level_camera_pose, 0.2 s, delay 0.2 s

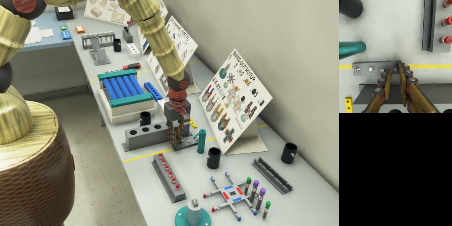R 48 845 983, 0 100 0, -91 0 -41, 17. Base. Camera 886, 2 59 81, 100 -3 0
R512711496500600500409500459017 B500500500

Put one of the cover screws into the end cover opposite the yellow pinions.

R512712496500600500409500459006
